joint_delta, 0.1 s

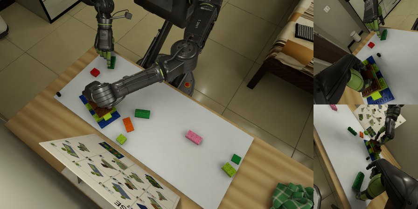R joints 84 45 -97 136 44 -69 70, 368 -68 60, 1 1 -100, 86 52 1, 56, tips 15 -2 124, 15 95 125, 6 44 74, -10 40 66, -22 39 59. L joints 88 16 -95 46 130 -77 -82, 571 62 79, 1 -1 -100, 27 96 -1, 14, tips 15 -26 123, 15 -65 125, 7 -45 63, -10 -43 56, -22 -42 51. Torso joints 312. Base. Camera 808 480 877, -39 -25 -89, -58 81 3

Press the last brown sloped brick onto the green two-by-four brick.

R495497497495496500499499t500503500i500497500m500500500r500500500l501500500 L493498498495497501497486t503474491i505527489m500500501r500500500l500501500 B500500500
